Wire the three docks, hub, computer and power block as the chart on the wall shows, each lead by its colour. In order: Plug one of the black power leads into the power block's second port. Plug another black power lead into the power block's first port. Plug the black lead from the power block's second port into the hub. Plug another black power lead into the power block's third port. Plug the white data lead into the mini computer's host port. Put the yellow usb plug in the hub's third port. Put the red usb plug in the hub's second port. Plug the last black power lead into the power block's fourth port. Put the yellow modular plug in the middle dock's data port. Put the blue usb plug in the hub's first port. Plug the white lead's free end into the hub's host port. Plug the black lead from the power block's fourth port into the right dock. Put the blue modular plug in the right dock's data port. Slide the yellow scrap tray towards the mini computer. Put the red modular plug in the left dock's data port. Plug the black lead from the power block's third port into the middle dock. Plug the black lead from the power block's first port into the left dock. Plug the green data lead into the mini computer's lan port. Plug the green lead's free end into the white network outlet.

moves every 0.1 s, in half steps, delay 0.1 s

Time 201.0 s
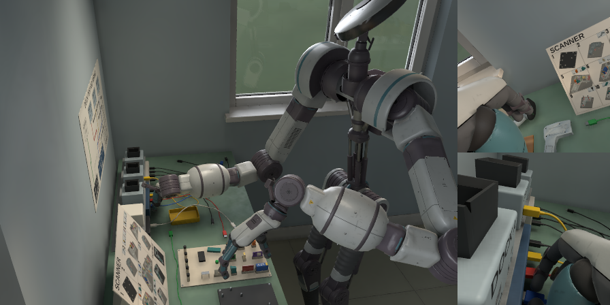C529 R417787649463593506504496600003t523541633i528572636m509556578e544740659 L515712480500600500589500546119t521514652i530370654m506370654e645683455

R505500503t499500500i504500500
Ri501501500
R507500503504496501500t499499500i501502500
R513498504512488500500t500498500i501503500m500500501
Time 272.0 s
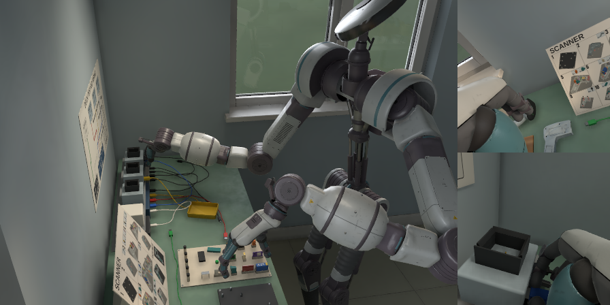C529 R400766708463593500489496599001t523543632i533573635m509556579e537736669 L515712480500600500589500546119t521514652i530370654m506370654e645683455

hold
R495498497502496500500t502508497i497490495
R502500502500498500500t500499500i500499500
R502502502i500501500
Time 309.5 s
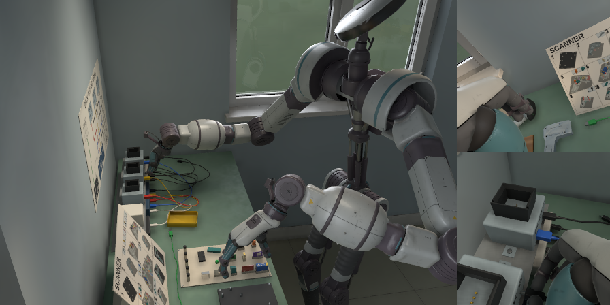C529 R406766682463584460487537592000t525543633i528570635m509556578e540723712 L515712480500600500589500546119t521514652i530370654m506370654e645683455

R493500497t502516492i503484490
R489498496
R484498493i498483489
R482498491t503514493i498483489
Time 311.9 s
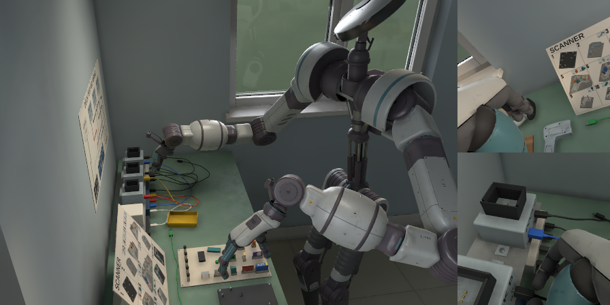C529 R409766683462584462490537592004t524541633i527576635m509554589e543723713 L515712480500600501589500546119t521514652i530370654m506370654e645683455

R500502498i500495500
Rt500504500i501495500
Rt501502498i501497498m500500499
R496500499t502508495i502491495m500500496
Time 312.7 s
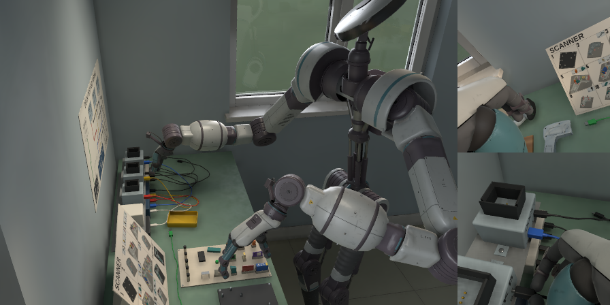C529 R409766683462584462491537592000t524545632i530571635m509555589e542724712 L515712480500600500589500546119t521514652i530370654m506370654e645683455

R483500495m500500496
Rt506515492i497483490m500500496
R490500492
Rt508515493m500500496
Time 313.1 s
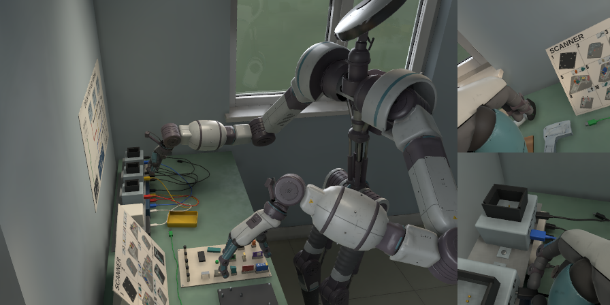C529 R408766683461584462491538592000t520546632i533571636m509555584e541723712 L515712480500600500589500546119t521514652i530370654m506370654e645683455

hold
Rt509517492i504483490m500501497
hold
R496502499t505509496i502491495
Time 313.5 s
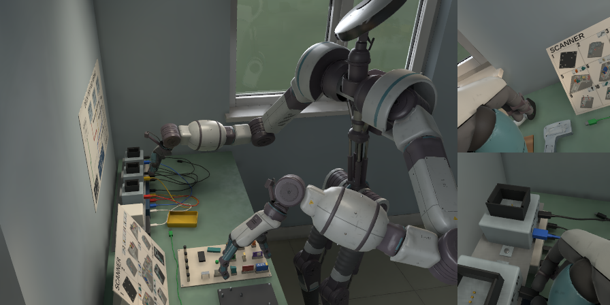C529 R407766682461584462490537592000t520545632i527571636m509555580e541723711 L515712480500600501589500546119t521513652i530370654m506370654e645683455

R498500498t499500500i500500501m500499501
R502500500t499499500i500501500
R506498501
R509500504t501499500i500501499
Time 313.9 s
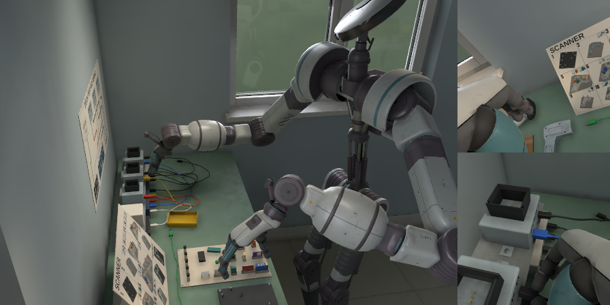C529 R408765682461584462490537592000t519544632i527572636m509555580e541723712 L515712480500600501589500546119t521514652i530370654m506370654e645683455

R511502506t501498500
Rt500497500i499503500
R504502501t501498500m500499505
Rt503499501m500500507
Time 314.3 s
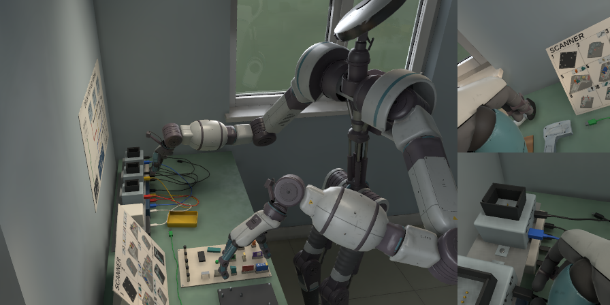C529 R410766683462584462490537592002t520542632i527574636m509555580e542724713 L515712480500600501589500546119t521514652i530370654m506370654e645683455

Rm500499509
Rt503500500i500500499m500500507
R498500500t502504500i501496499m499500506
R496504501t501505500i501494500
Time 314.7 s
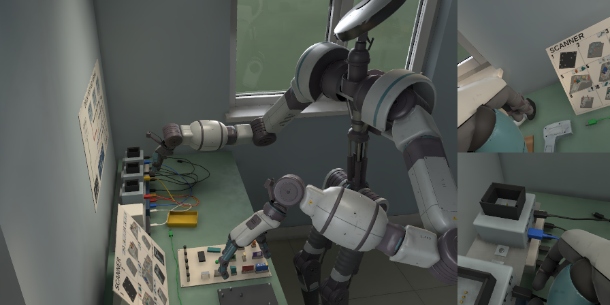C529 R410766683462584462490537592003t523541633i526576636m509554590e543724713 L515712480500600501589500546119t521514652i530370654m506370654e645683455

R496504499
Rt500498500i500495500
R498500498t501501499i500497498
R494500499t502509496i502491495m500500497
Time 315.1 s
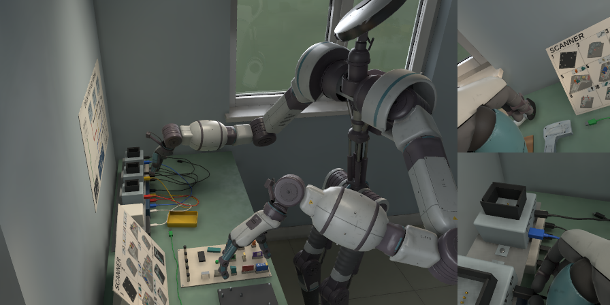C529 R409766683462584462490537592000t523544633i527571636m508554593e542724712 L515712480500600500589500546119t521514652i530370654m506370654e645683455

R491500498t503516492i503487492m501499496
R489498496t503518491i503485491
R485498495t503518491i502484491m500500496
R485498495m500500496
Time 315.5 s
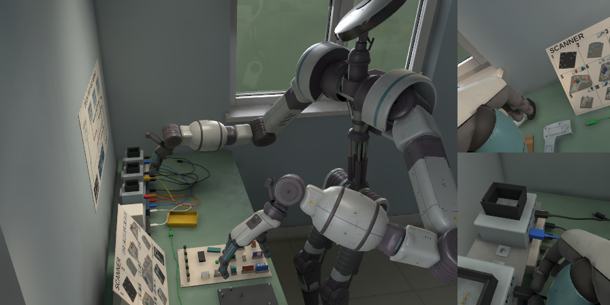C529 R409766683462584462491537592000t524544633i529570635m509553589e542724712 L515712480500600500589500546119t521514652i530370654m506370654e645683455

R485500495t504518491i501483490m500500496
Rm500500496
R489502496
Rt508518491m500500496
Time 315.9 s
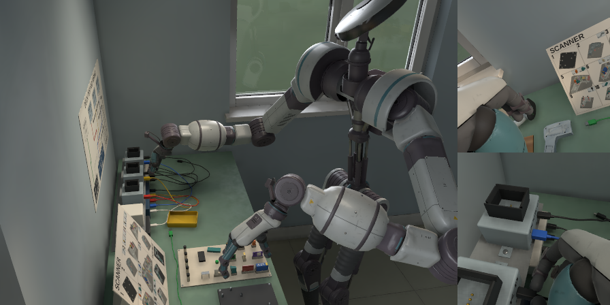C529 R407766682461584462491537592000t520545633i529570636m509553584e541724711 L515712480500600500589500546119t521514652i530370654m506370654e645683455

hold
R493502497t505509496i501491495m500500499
R498500500t499500500i500499500m500500502
R500500500t500499500i500501500
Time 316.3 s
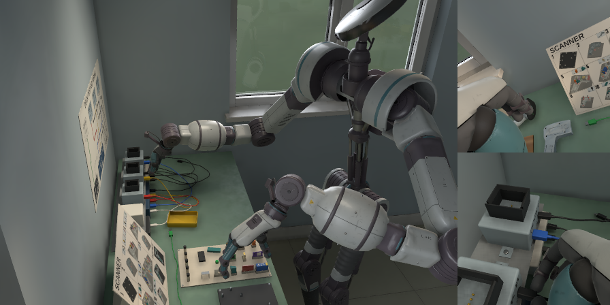C529 R407766682461584462490537592000t519545633i528570636m509553581e541723711 L515712480500600500589500546119t521514652i530370654m506370654e645683455

R500500500
R513498502t501498500i500501500
R534492508i500501500
R560484517502502500500t501495500i500505500m500500501e547500536
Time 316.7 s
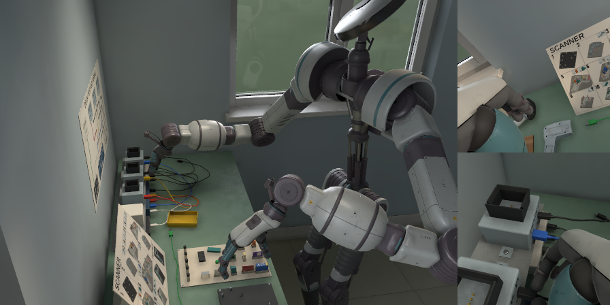C529 R408765682461584462490537592000t519544633i528572636m509553583e541724712 L515712480500600501589500546119t521514652i530370654m506370654e645683455

R584472527t502493500i499509499m500500505e566498551
R597466543504504499500t503495500i498507499m500500507e578496559
R599472563506506499500t503497500m500501507e584494560
R584478582508510499500i499500500m500501505e580488557
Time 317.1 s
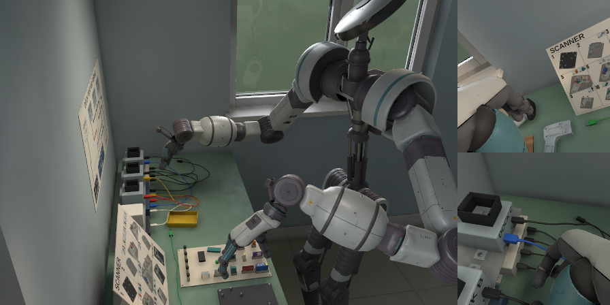C529 R424761688461585464492536593009t521537633i527579636m509553587e554724721 L515712480500600501589500546119t521514652i530370654m506370654e645683455

R565488600510514498500t502500500e568482551
R552500615514516497500e557478544
R543506622516516497500m500500501e552480539
R535508624516516499500e543480535
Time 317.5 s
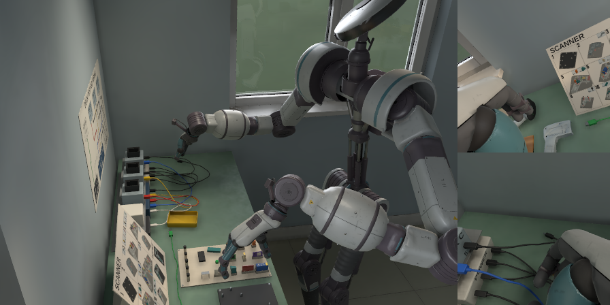C529 R438758708458587474500529596010t524537633i526580635m509554592e569721731 L515712480500600501589500546119t521514652i530370654m506370654e645683455

R531514622516518497500e536480532
R520518620516518497500e523482524
R510524620516518497500e510484519
R502534622518518497500e496486513
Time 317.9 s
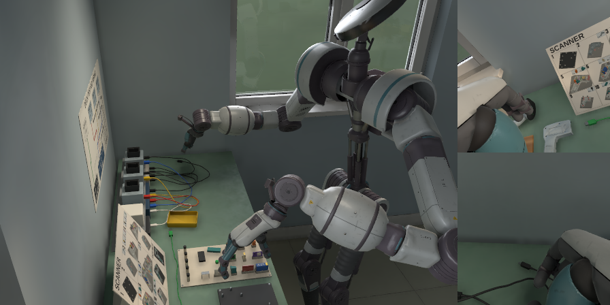C529 R444760733457589488512519597010t524537633i526580635m509554593e576717738 L515712480500600501589500546119t521514652i530370654m506370654e645683455

R493540619518520497500e483488509
R485552606518518497500e471494499
R481576587516516497500e463504488
R480586548512512498500e463514476
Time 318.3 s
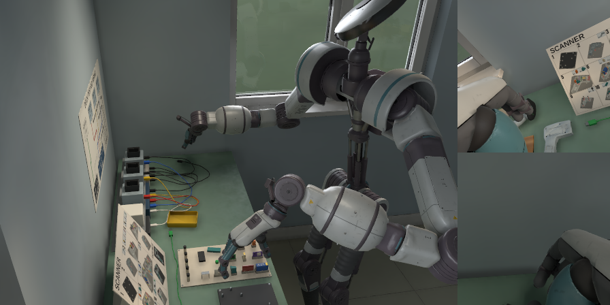C529 R443769758459591503524508597010t524537633i526580635m509554593e574714740 L515712480500600501589500546119t521514652i530370654m506370654e645683455

R483586507e468522467
R487566474e480524467
R493546463
R500526469
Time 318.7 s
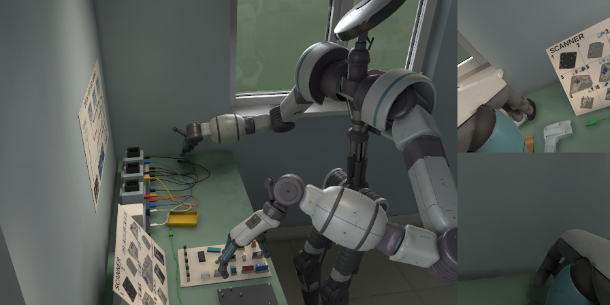C529 R440785763460591509529503596010t524537633i526580635m509554593e567717734 L514712480500600500589500546119t521514652i530370654m506370654e645683455

R499508484
hold
hold
hold
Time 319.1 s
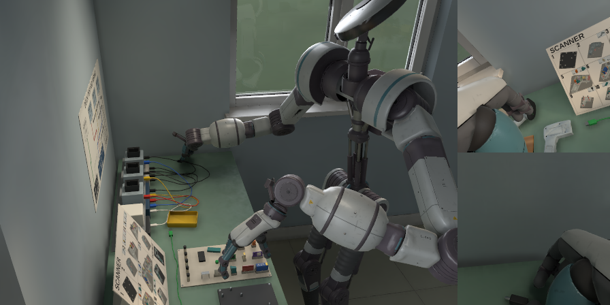C529 R440788759460591510530503595010t524537633i526580635m509554593e567719732 L515712480500600500589500546119t521513652i530370654m506370654e645683455

hold
R494504499
R488510502
R482516503498502500500
